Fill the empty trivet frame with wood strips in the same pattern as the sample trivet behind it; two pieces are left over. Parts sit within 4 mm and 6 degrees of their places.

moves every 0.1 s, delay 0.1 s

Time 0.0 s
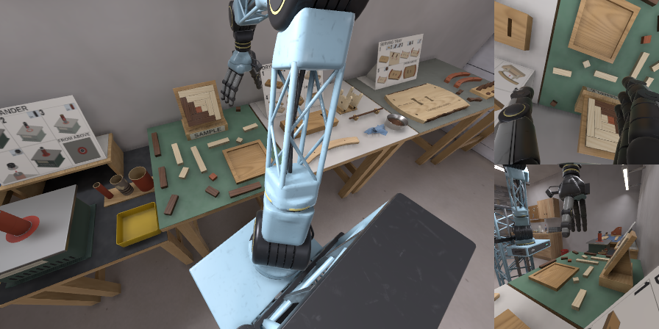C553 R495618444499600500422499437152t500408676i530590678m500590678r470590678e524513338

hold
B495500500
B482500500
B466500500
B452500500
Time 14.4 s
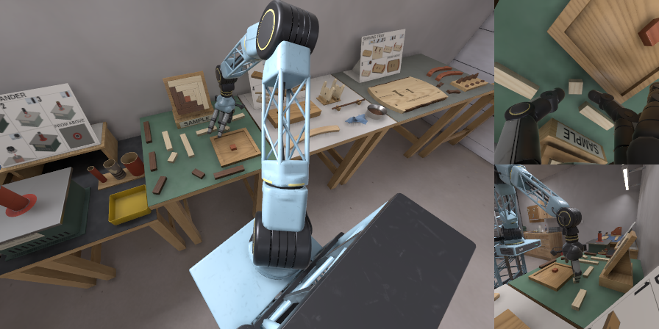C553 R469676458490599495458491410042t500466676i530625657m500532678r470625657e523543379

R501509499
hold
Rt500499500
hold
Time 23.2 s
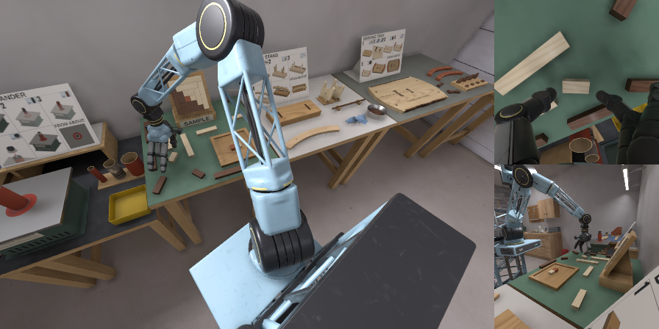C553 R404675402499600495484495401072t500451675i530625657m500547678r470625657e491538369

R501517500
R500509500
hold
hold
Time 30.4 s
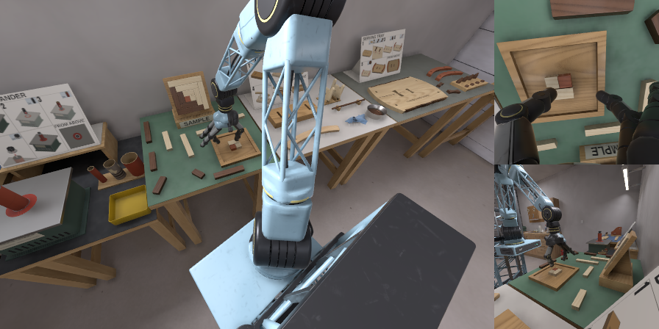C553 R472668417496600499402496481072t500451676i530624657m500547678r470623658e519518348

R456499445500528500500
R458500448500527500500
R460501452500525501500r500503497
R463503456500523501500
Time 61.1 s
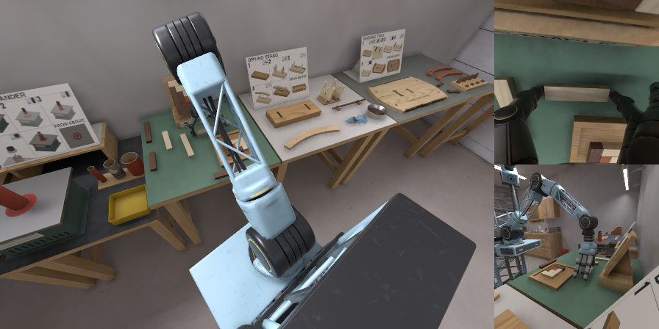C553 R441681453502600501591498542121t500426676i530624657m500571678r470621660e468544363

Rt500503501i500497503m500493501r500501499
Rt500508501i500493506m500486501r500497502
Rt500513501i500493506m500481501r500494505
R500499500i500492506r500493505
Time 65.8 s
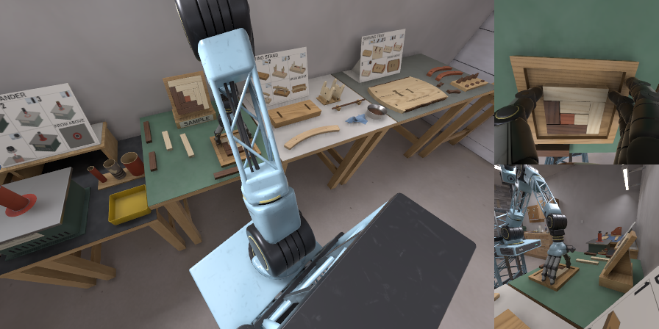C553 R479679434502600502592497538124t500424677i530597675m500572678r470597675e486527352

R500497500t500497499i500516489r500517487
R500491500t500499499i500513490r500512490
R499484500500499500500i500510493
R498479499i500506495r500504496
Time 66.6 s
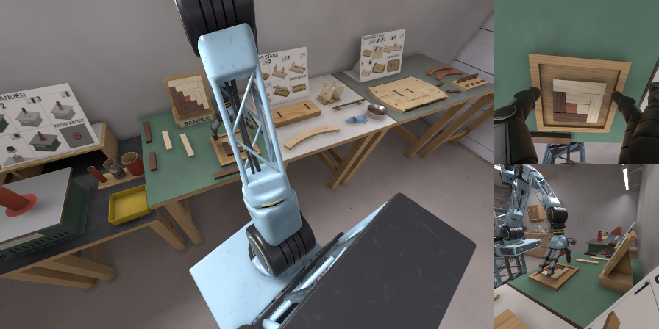C553 R475669432502600503590497544132t500421676i530624657m500576679r470624657e487522346

R441499479499474500500
R435500476499471500500
R433500475499469500500
R432500475500469500500
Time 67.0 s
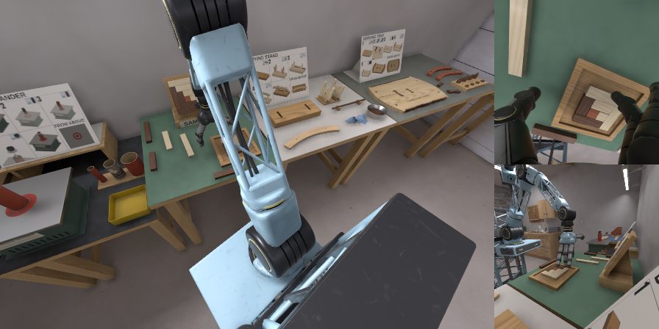C553 R454668424502600502570497571132t500421676i530624657m500576679r470625657e483522342

R432500475500469500500
R432500475499470500500e484506499
R432500475499470501500
R433501475499470501500
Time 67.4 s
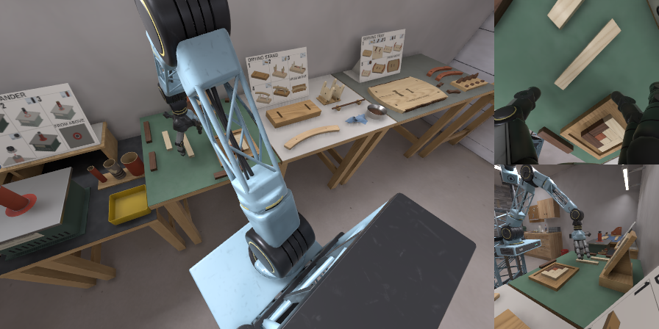C552 R427668414502600502534497594132t500421676i530624657m500576679r470625657e475524340

R432501474500469501500
R433501475500470501500
R437502477500472501500
R446503481500476500500
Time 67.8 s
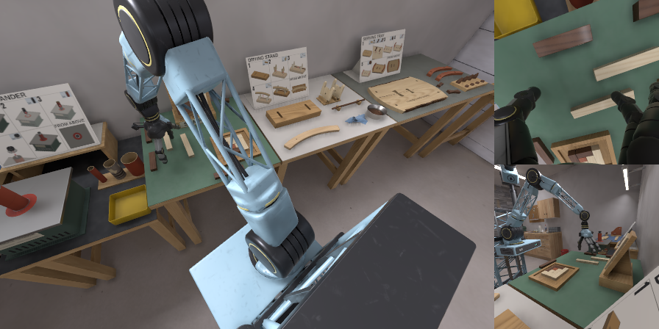C552 R400668404500600502492498600132t500421676i530624657m500576679r470625657e467528340

R459504485500482500500
R473503490500488501500
R485501494500493501500
hold
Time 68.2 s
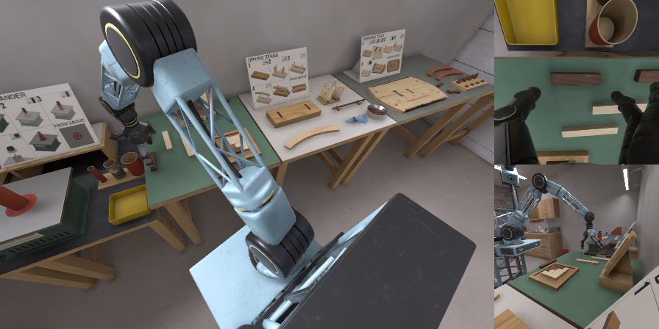C553 R382669397500600502465498594132t500421676i530624657m500576679r470625657e459533341

hold
R501500501
hold
hold
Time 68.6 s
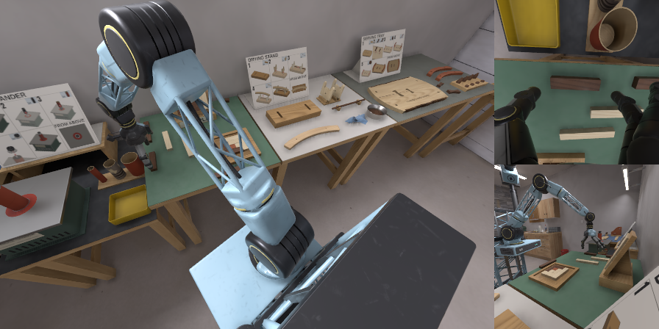C553 R381669397499600502462498593132t500421676i530624657m500576679r470625657e459534341

R500506500
R501513500
R501521499500501500500
R500524499
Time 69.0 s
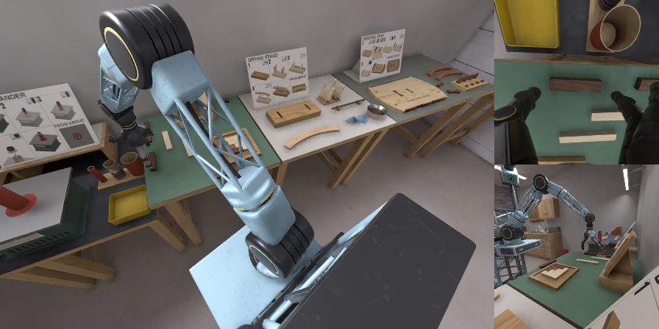C553 R381673397499600502463498593132t500421676i530624657m500576679r470625657e458535342

R500523499
R500518500
R501509501
R501503500
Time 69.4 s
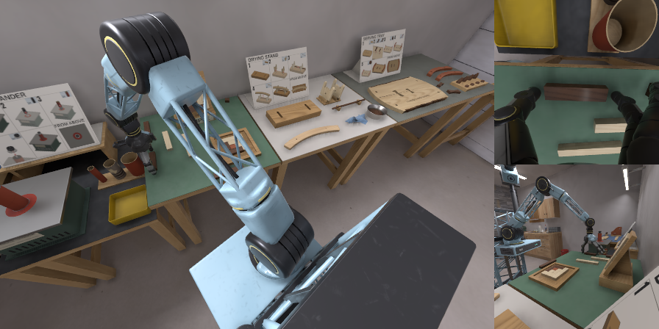C553 R381681396499600502463498593132t500421676i530624657m500576679r470625657e455538344

hold
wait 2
Rt500504500m500498499
Rt500507500m500494499
Rt500510500m500492500
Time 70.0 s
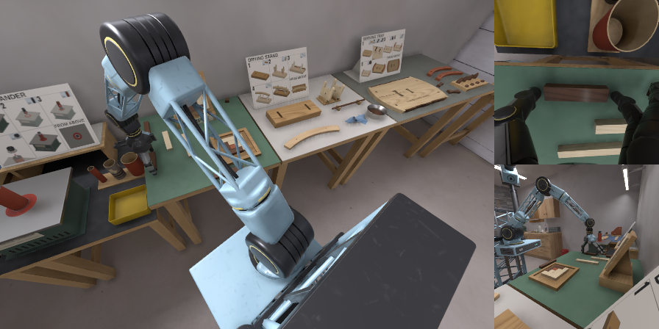C553 R381681396499600502463498593128t500423676i530624657m500575678r470625657e454538344

Rt500508500m500495500
Rt500501500m500494500
Rt500497501m500495501
Rt500502501i500496504m500488501r500497503
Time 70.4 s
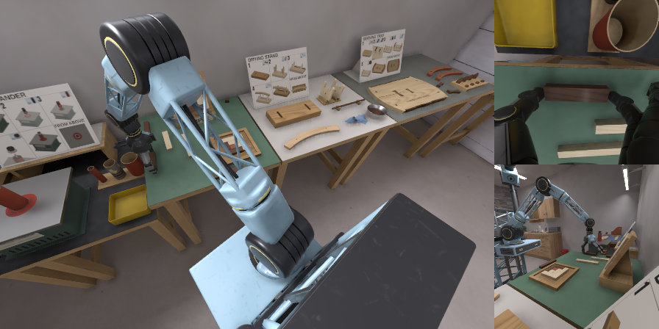C553 R381681396499600502463498593117t500428676i530624657m500569678r470625657e454538344

Rt500509502i500493506m500483501r500493506
R500497500t500512502i500493506m500484501r500492506
R500491500t500516501i500492506m500482500r500492506
R501483500i500492506r500492506
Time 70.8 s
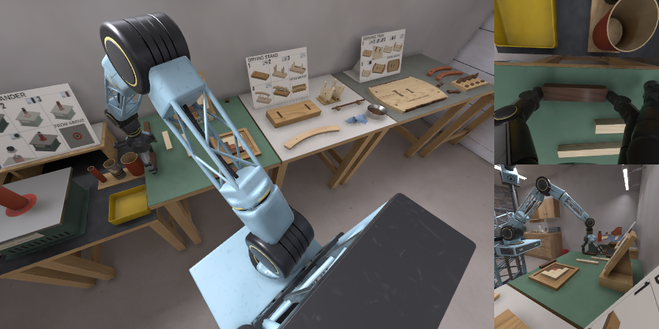C553 R381681396499600502463498593114t500428676i530618663m500565678r470617663e455538344

R502477501i500492506m500481500r500492505
R509476502t500513501i500492505r500492505
R519480504i500492505m500479500r500492505
R534486507t500512501i500492505m500480500r500492505
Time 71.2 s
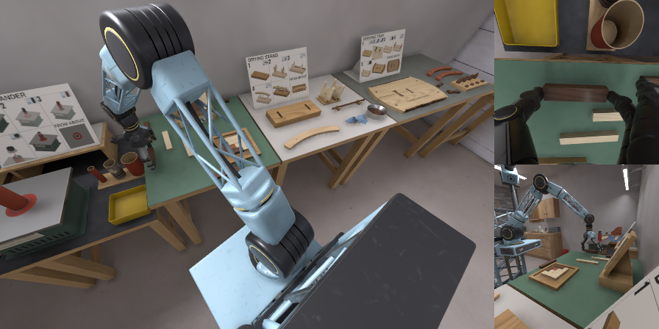C553 R383673397499600502463497593113t500429676i530608670m500566678r470608670e458535342

R547493511i500492504r500492505
R557498513
R564500514t500511501i500496502m500482501r500496502
R567499514499499500500i500495502
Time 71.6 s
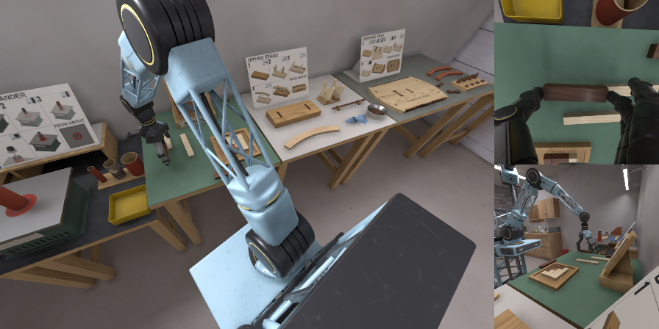C553 R402670401499600503463497593113t500429676i530599675m500566678r470599675e468528341

R568499515t500512501m500481500e537486504
R567500516t500513501i500497501m500480500r500499500e536487504
R567500515500500499500t500514501r500499500e533489502
R566500514r500498500
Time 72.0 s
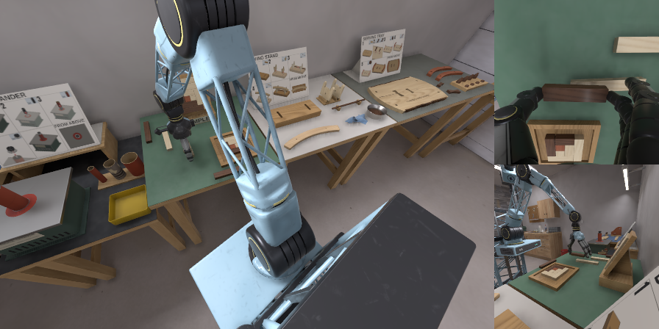C553 R429670407498600502462497593114t500428676i530594676m500566678r470597676e483522342

R567501514
R562503514
R554505512
R541505509500499499500
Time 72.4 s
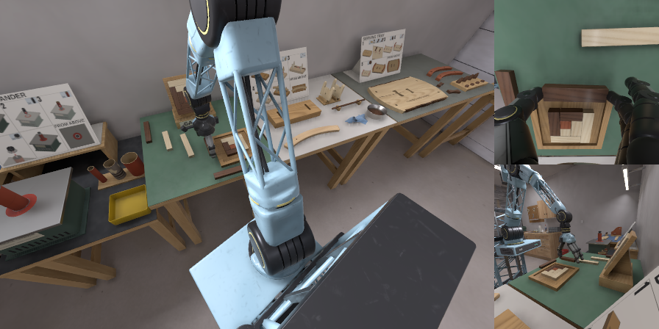C553 R454671413499600502462497593114t500429676i530594676m500566678r470595676e495518343

R527504506
R515503503
hold
hold
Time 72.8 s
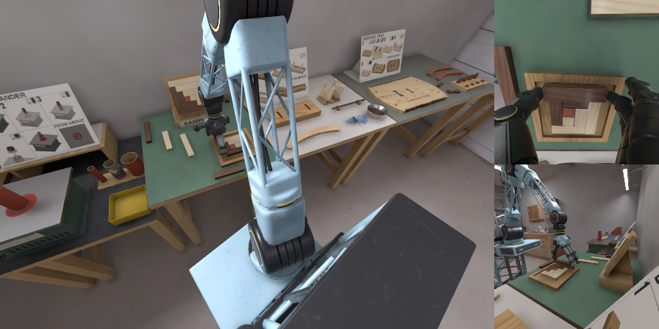C553 R464672415499600503461497592114t500429676i530594676m500566678r470595676e500518344

R500499500
hold
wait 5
R500503502
R500506503
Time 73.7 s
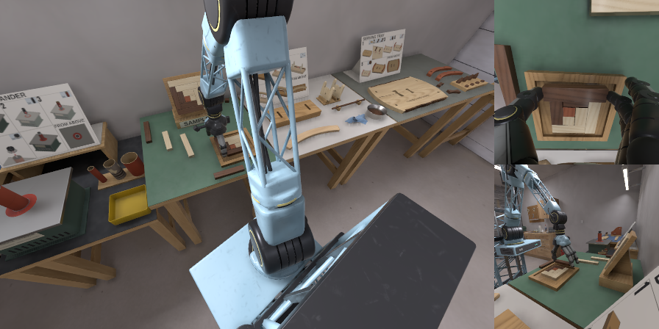C553 R464672415499600503461497592114t500429676i530594676m500566678r470595676e500518344

R500508503
R501507501501500501500
R502506500
R502504501
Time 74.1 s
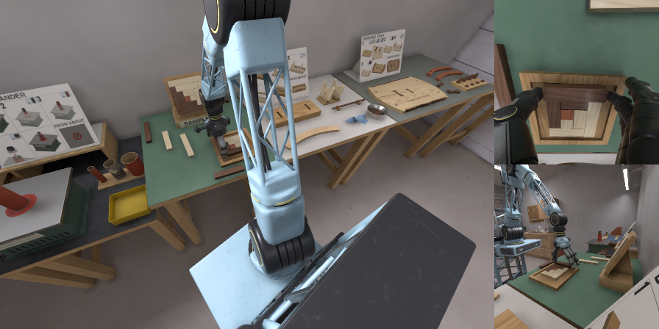C553 R465675416499600503461497592114t500429676i530594676m500566678r470595676e499519346

R502502501
hold
R501503500
R500505500
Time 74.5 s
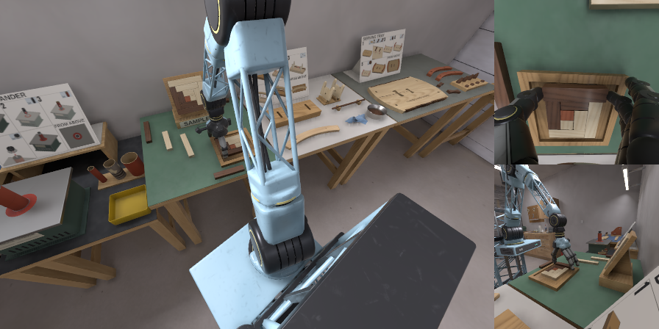C553 R465676417498600503461496592114t500429676i530594676m500566678r470595676e500519347

R500507500
R500506500
R500504500
hold
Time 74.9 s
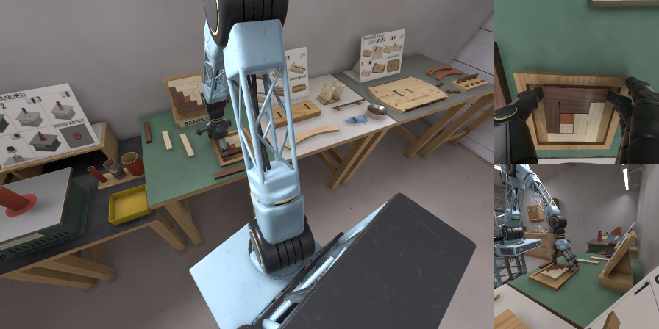C553 R465679417498600503461496592114t500429676i530594676m500566678r470595676e499520348

hold
R500501500t500510501m500485501
Rt500503501m500495501
Rt500499500m500501500
R500500500
R501499500t500499500
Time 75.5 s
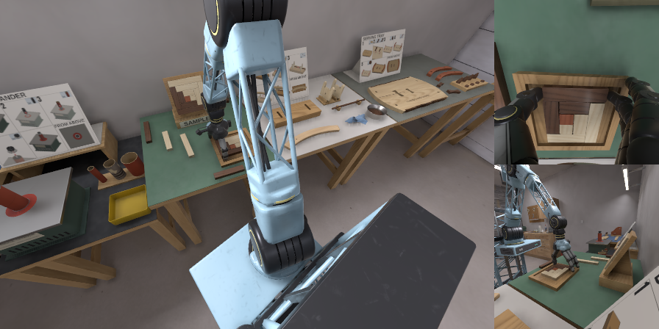C553 R465679417499600503461497592117t500427676i530594676m500568678r470595676e499521349

Rt500499500m500501500
R500499500t500496501i500502499m500503500r500502499
Rt500495501m500505500
Ri500508496r500508496
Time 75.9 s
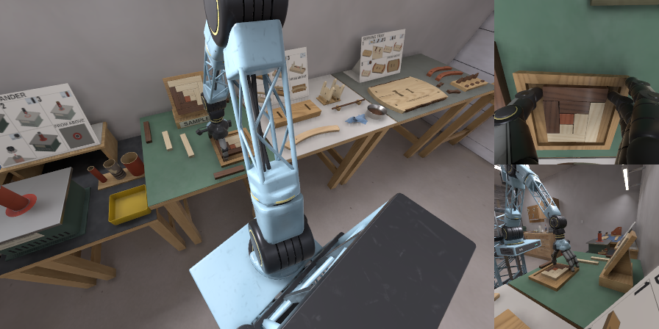C553 R465679417498600503461496592122t500424676i530595676m500570678r470596675e499521348

Rt500497500i500516491m500506500r500515492
Rt500498499i500517490r500516491
R500497500t500494500i500516490m500506500r500515491
R500492499t500491500i500512491m500508500r500512491
